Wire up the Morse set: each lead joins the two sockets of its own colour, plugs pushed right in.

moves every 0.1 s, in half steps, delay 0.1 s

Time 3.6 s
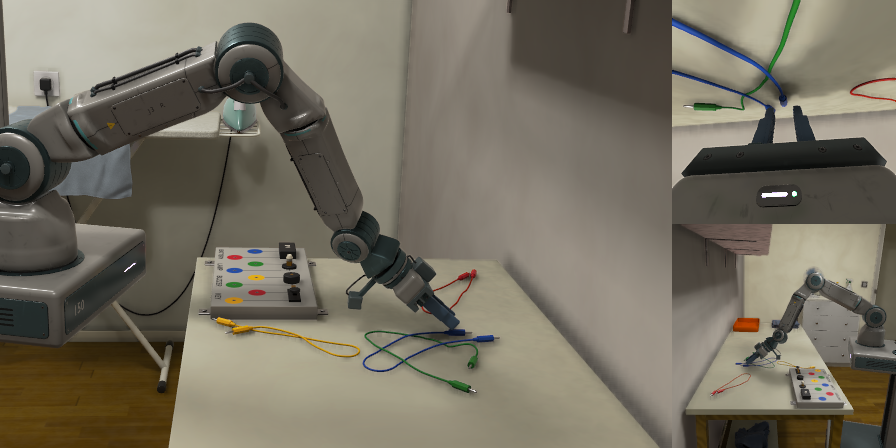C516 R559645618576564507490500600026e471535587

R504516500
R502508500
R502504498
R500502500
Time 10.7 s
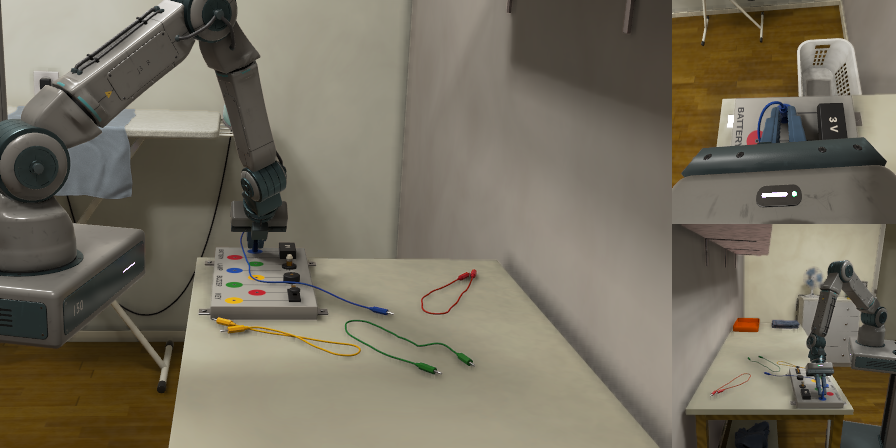C516 R465641707489575565599500516010e447519638

hold
hold
R500502500498500500515
R500498498
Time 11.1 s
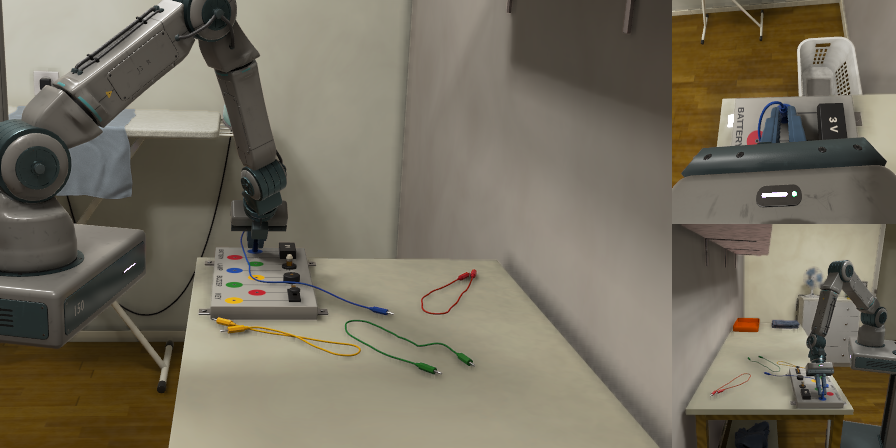C516 R465641707489576564599500516010e446519638

R503484492496500498500
R504466480493498493500
R509438467487492487500
R513418453484490482517
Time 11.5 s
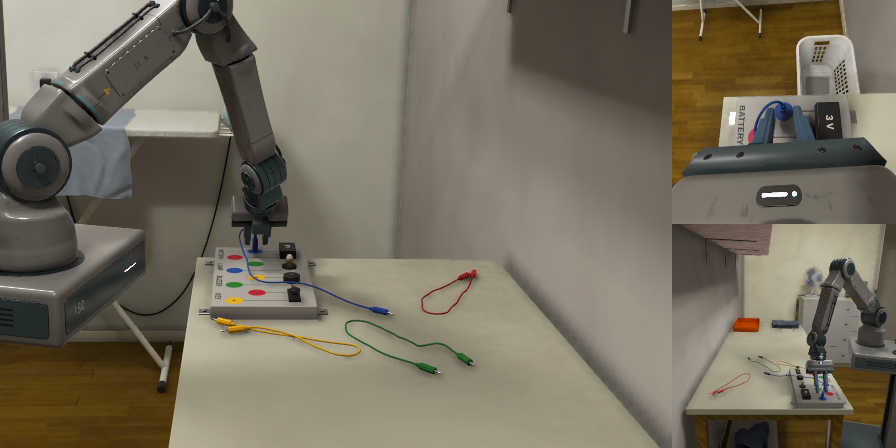C516 R466638705491578562599498517025e443515637

R522410444480490480500
R528412439478488478500
R537422437476486477500
R541430436474486477500
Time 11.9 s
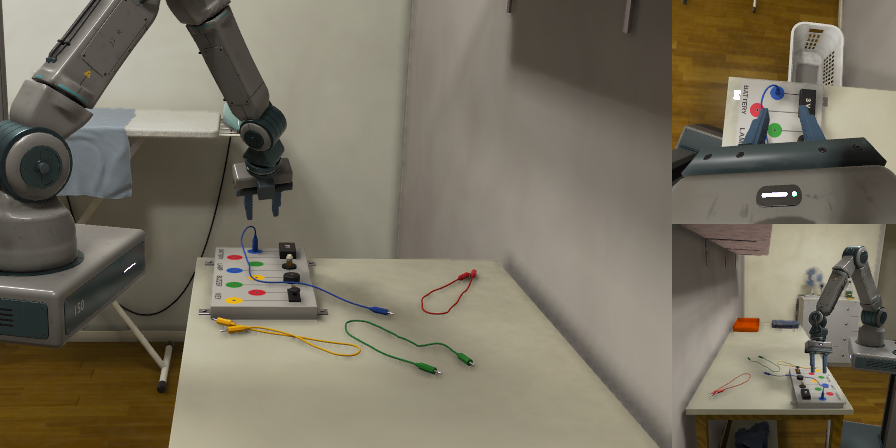C516 R470619694499586551596486526042e428500631

R545444434472486475500
R549456437472486475500
R553468439472488477500
R554478439470488477500e476500520
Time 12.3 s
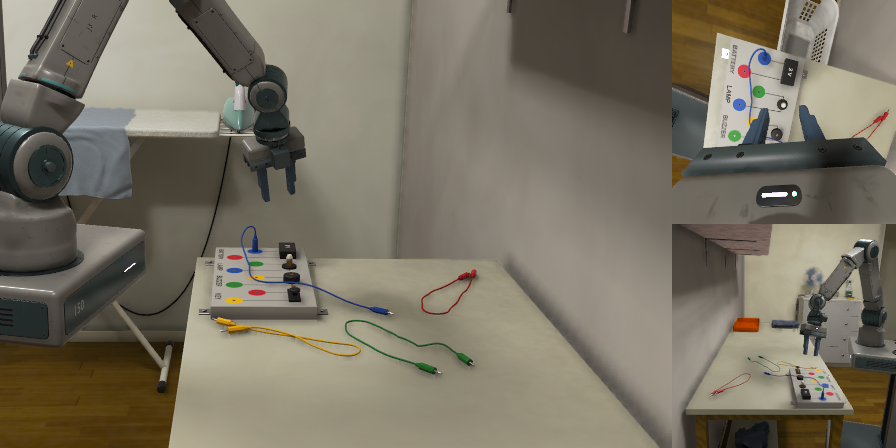C516 R479606681511593534589475539042e417493628

R556490441470486477500e478508538
R556500445470486479500e481518550
R558510448470488479500e486526557
R557516450470488479500e489534563
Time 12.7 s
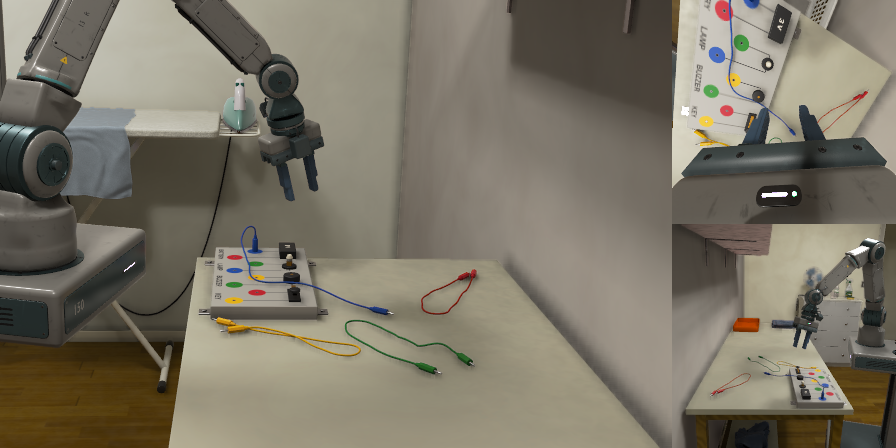C516 R491604669524596516580471553042e412495635

R555524451470488479500e495542570
R555532453470488479500e499552572
R555540455470488481500e504562577
R555544457470488483500e508574577
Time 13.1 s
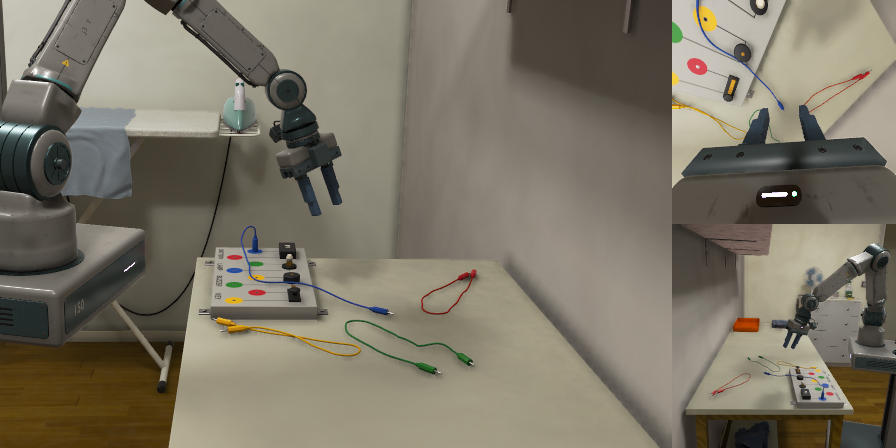C516 R504609658538592498570472566042e411503649

R552550459468486483500e510582577
R548558461468486483500e513592574
R546564465468488483500e515596566
R543570470467488485500e514606562
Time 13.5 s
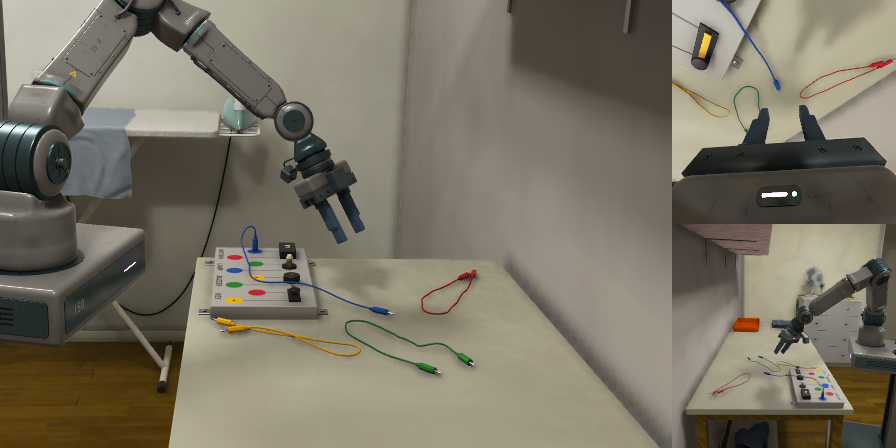C516 R515619650551584481560481578042e414521665

R539574472467488485500e510618559
R533576477469488485500
R524562484475490489500
R515544489483492492500
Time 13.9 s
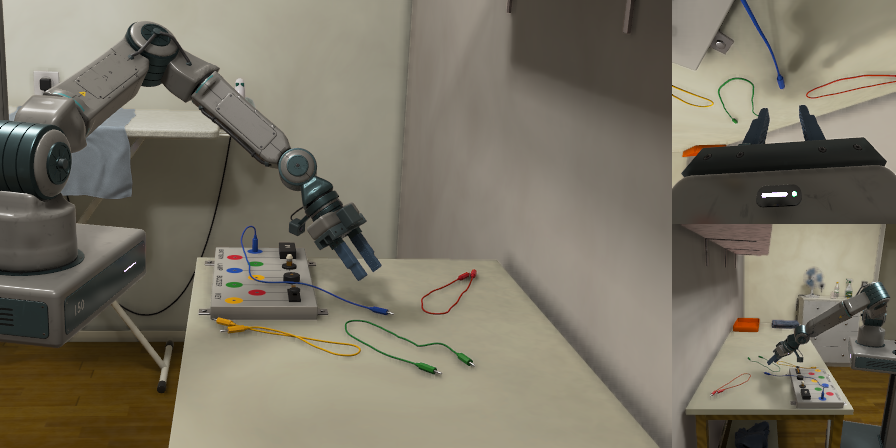C516 R524635644562571468551494586042e416545677

R507522493490496495500
hold
hold
R504516500500500502484
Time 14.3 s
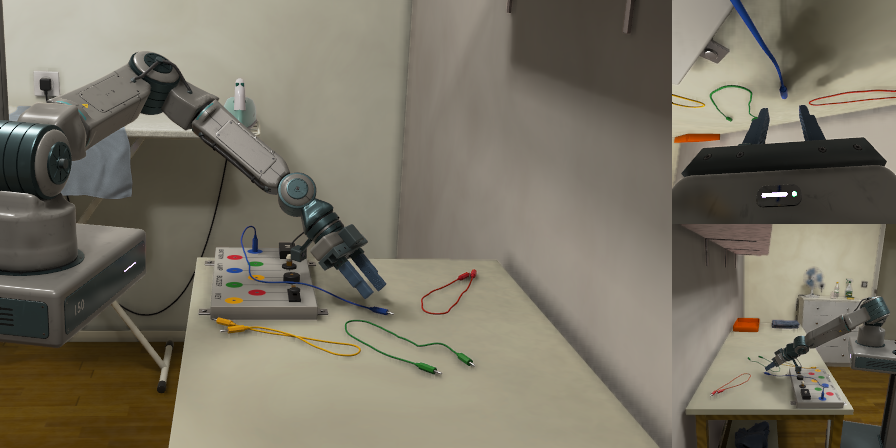C516 R526641642566566464548500588042e416556681

R508530499
R508534497
R507526495
R506520497
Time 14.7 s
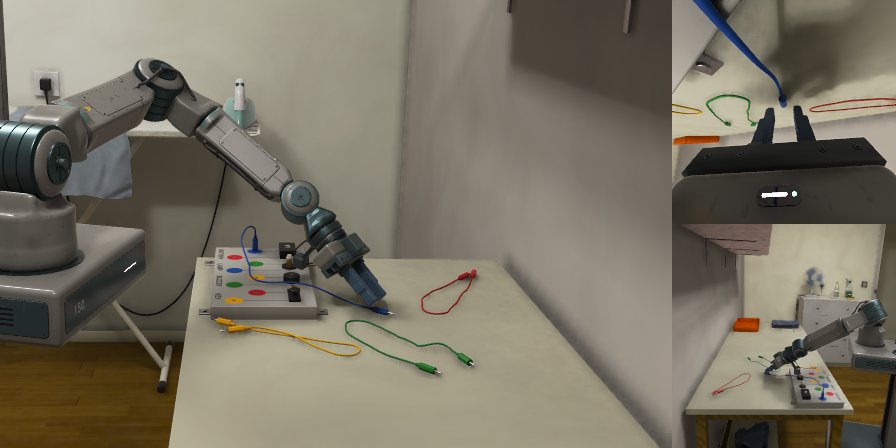C516 R527646642565566464548501588026e418559681

R506516499502498500500
R502510498
R500504498
hold
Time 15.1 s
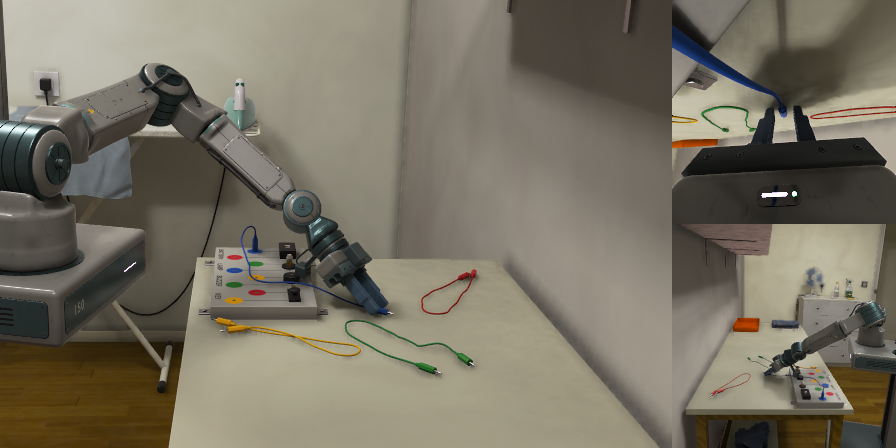C516 R528649642566567465547500588026e420561680

R498502498500500500474
hold
hold
R500502498
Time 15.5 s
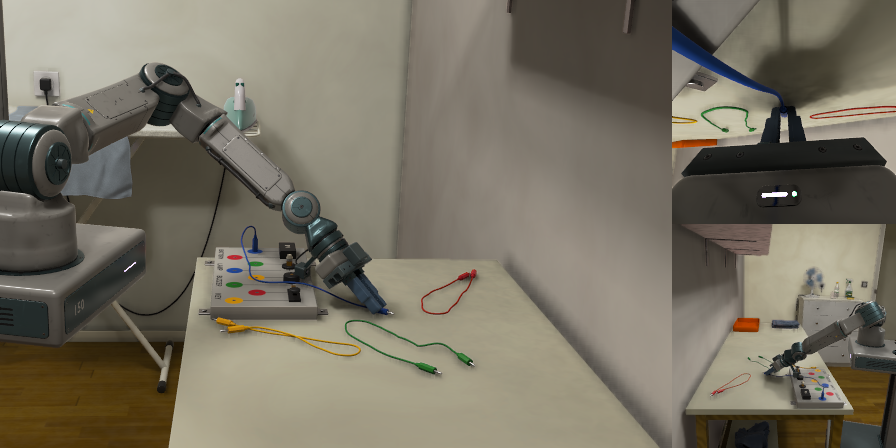C516 R528649642566566465547499588010e420561680

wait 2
R510486501502502500500
R522464504506504503500
R537436512510504503500
R547414517514504503500
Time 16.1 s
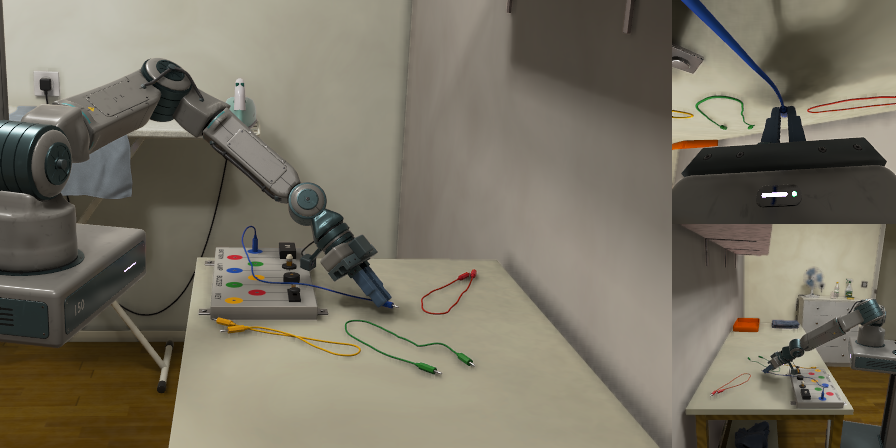C516 R531644643565568466549498587010e421558679

R548404519516506506500e528430467
R546402519517508506500
R540402520519508506500
R532400523521508506500
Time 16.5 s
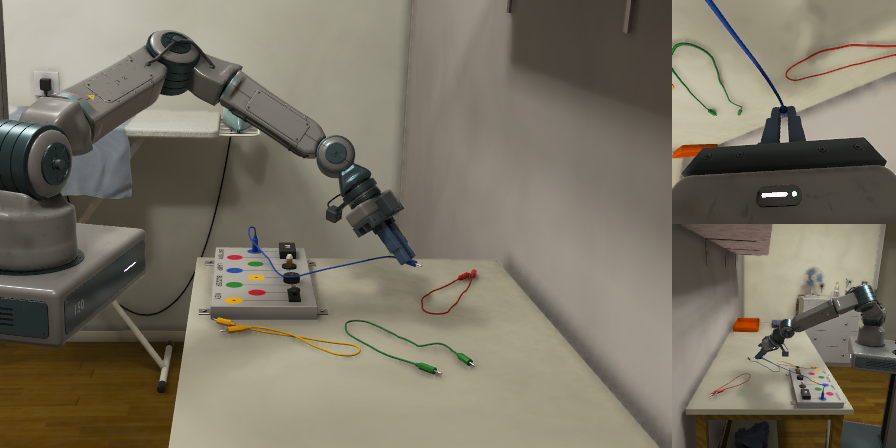C516 R541624647560574471553489584010e427545673

R521398528525508509500
R511398529529510511500
R493406531533512511500e503432456
R475416532533514513500e492432457
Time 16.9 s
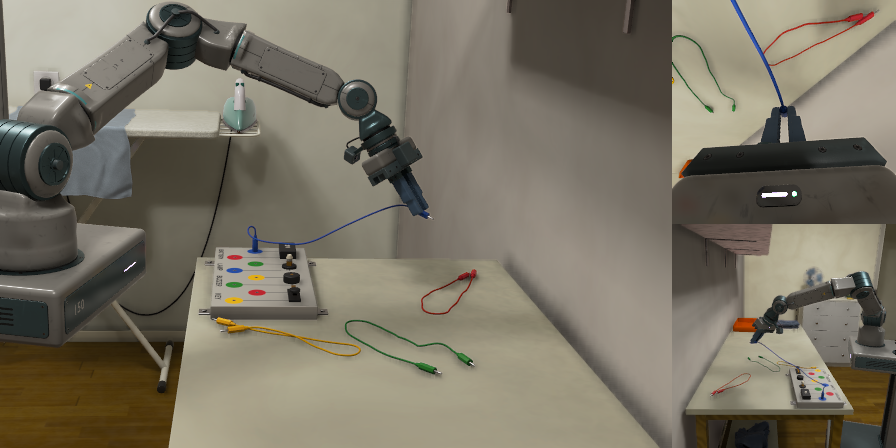C516 R545602653553583483560478577010e430532665

R454432534533512515500
R440450532532512517500
R426468531532514517500
R417480530532514517500
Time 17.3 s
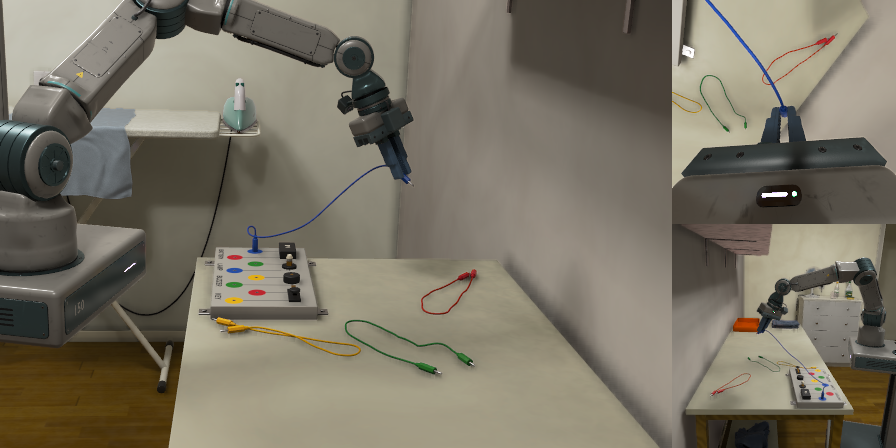C516 R535589660542591500570468564010e426518656

R407492529530512519500
R401504526530512519500
R395518525530512521500
R391528523530514521500
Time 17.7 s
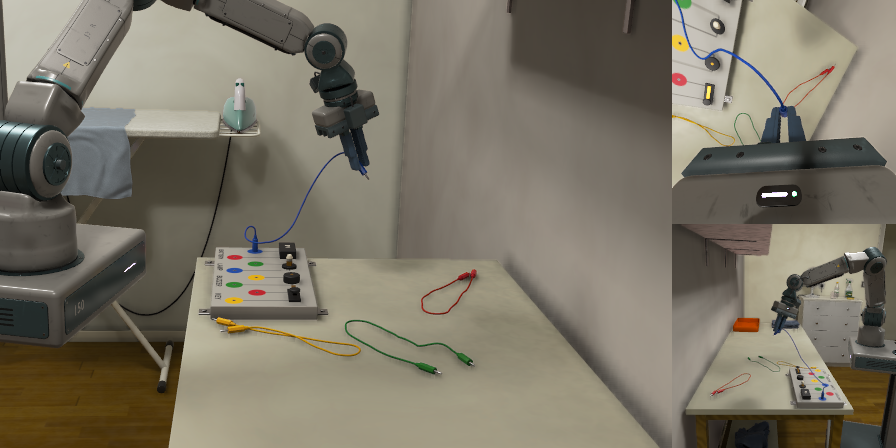C516 R514588665530594518580465549010e415506650

R393536521528512521500
R395542519526512521500
R400548518524512523500
R402554518524512523500
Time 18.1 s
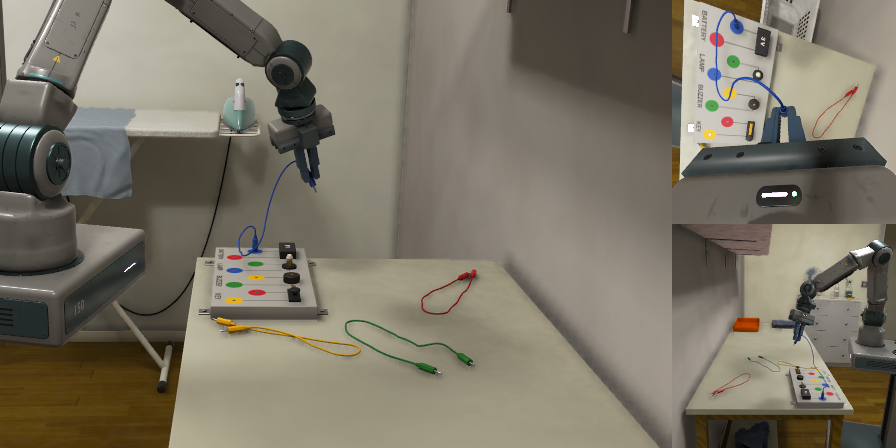C516 R491597670518592535589470534010e407497642

R408562517524512521500
R412568515524512521500
R418574512524512523500e527516513
R427580511524512525500e539532534
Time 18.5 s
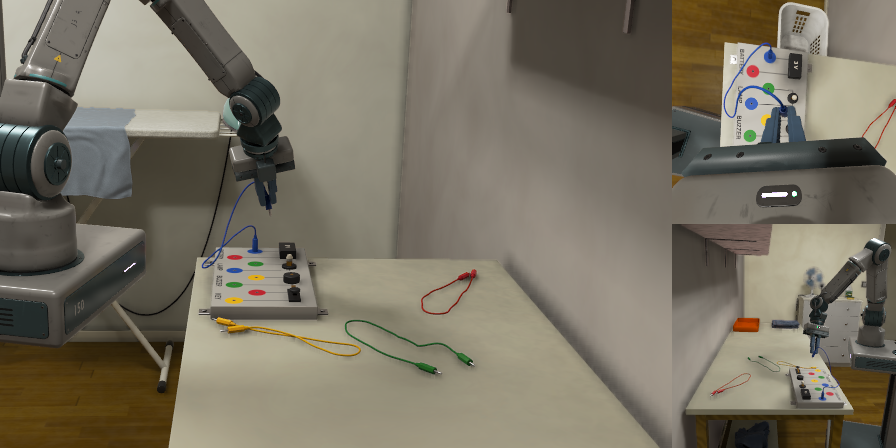C516 R471611673507587549596480521010e408495637

R439588510526514525500e555550548
R453590509524514525500e567566555
R471574505520510520500e564566547
R488552503512508515500e549554531
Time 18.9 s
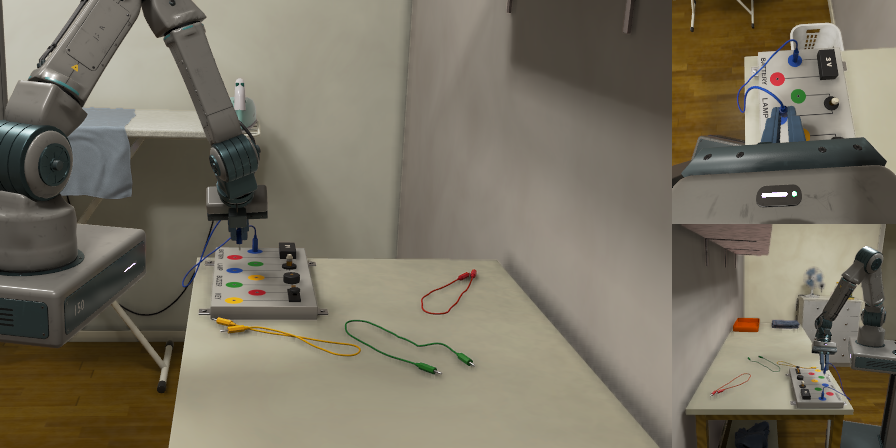C516 R459629675498578563599496509010e418505647

R496526500507504509500
R498508500
hold
hold
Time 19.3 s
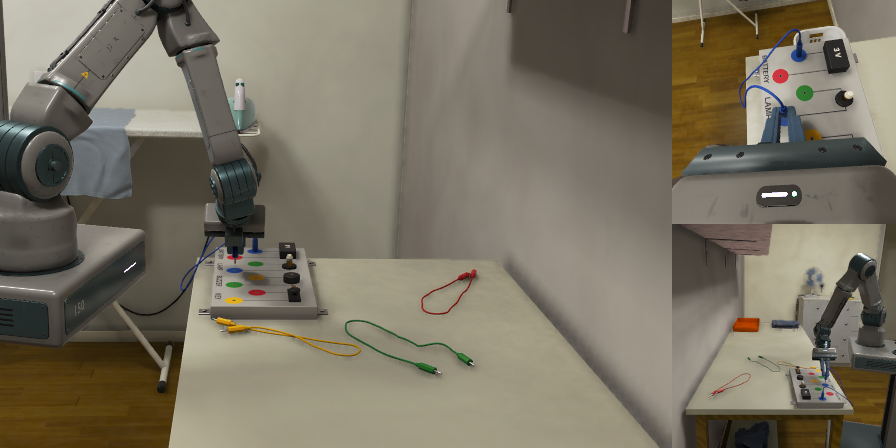C516 R458635675495574567600500507010e425512651

R500510500
R500518500
R500518500
R498512500
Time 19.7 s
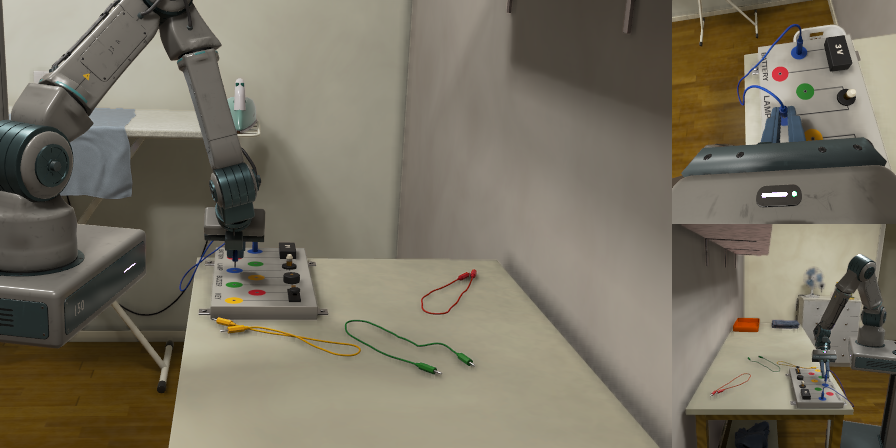C516 R458637675495575566600500507010e426514652

R498510498
R500512498
hold
hold
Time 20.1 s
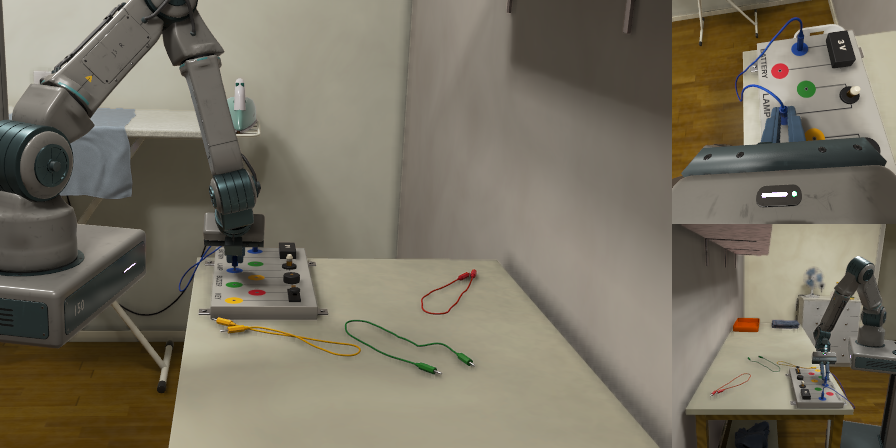C516 R458639675495574567600500507010e428516653

hold
R500514500
R500526500
R500532502
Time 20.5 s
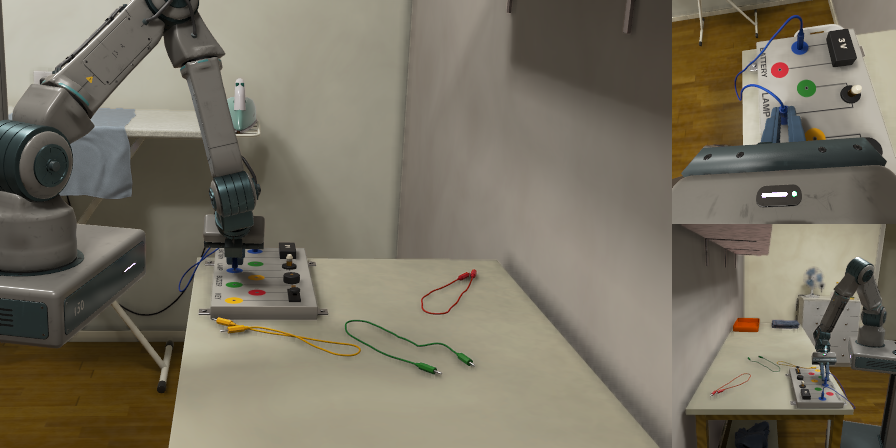C516 R458640675495574567600500507010e429517654

R500534502e506528523
R500530502
R500528502
R500518502
